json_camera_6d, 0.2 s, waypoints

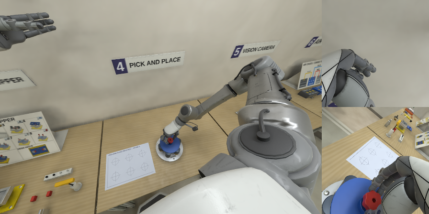R 62 213 696, 1 71 70, -93 27 -26, 32, tips 15 26 134, 26 74 135, 7 75 135, -11 47 60. L -382 -276 342, 90 -37 24, 43 63 -64, 104, tips 9 10 133, 25 -112 135, 7 -113 135, -11 -113 131. Camera 762, 0 -70 -71
{"right": {"position": [0.062, 0.213, 0.696], "rotation": [0.377, 0.646, -0.664, -0.926, 0.274, -0.259], "gripper": 0.032, "thumb": [0.015, 0.026, 0.134], "index": [0.026, 0.074, 0.135], "middle": [0.007, 0.075, 0.135], "ring": [-0.011, 0.047, 0.060]}, "left": {"position": [-0.382, -0.276, 0.342], "rotation": [-0.086, -0.680, -0.728, 0.434, 0.632, -0.642], "gripper": 0.104, "thumb": [0.009, 0.010, 0.133], "index": [0.025, -0.112, 0.135], "middle": [0.007, -0.113, 0.135], "ring": [-0.011, -0.113, 0.131]}}

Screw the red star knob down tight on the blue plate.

{"right": {"position": [0.061, 0.212, 0.697], "rotation": [-0.084, 0.708, -0.701, -0.996, -0.058, 0.062], "gripper": 0.018, "thumb": [0.017, 0.049, 0.128], "index": [0.024, 0.061, 0.132], "middle": [0.007, 0.064, 0.132], "ring": [-0.011, 0.047, 0.060]}, "left": {"position": [-0.382, -0.277, 0.343], "rotation": [-0.087, -0.680, -0.728, 0.434, 0.632, -0.642], "gripper": 0.104, "thumb": [0.009, 0.010, 0.133], "index": [0.025, -0.112, 0.135], "middle": [0.007, -0.113, 0.135], "ring": [-0.011, -0.113, 0.131]}}
